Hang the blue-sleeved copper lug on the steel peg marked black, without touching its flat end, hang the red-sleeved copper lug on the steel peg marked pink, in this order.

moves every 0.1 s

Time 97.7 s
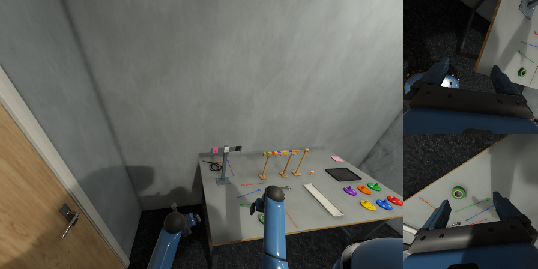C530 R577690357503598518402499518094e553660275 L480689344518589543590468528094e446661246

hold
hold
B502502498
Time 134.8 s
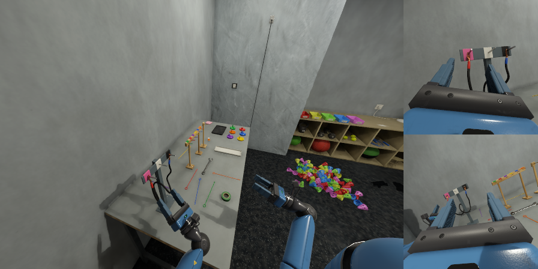C530 R558629363418472549543526586070e559660271 L456631344435449556548529583070e451661244

hold
hold
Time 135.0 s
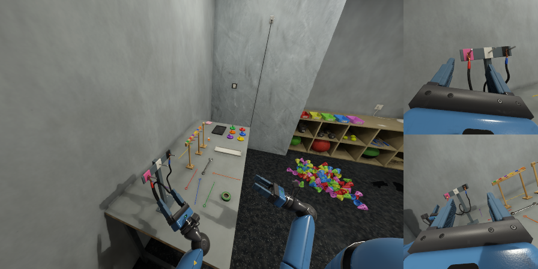C530 R558629363418472549543526586070e559660271 L456631344435449556548529583070e451661244

hold
hold
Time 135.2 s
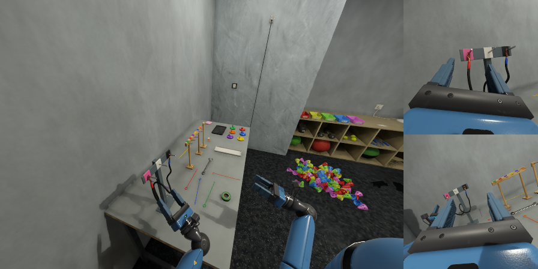C530 R558629363418472549543526586070e559660271 L456631344435449556548529583070e451661244

hold
hold
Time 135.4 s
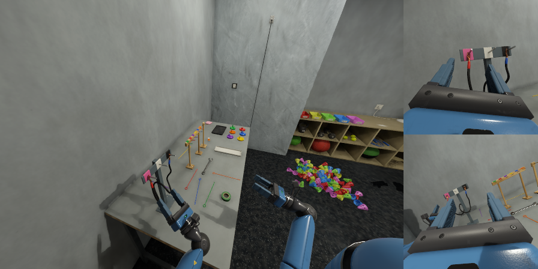C530 R558629363418472549543526586070e559660271 L456631344435449556548529583070e451661244

hold
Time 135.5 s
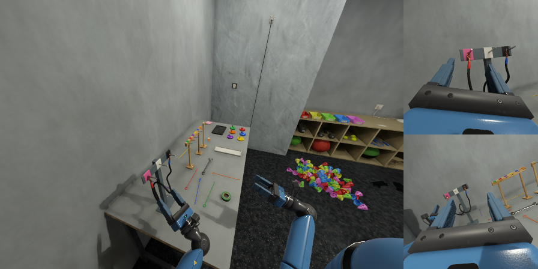C530 R558629363418472549543526586070e559660271 L456631344435449556548529583070e451661244

L500500500
done
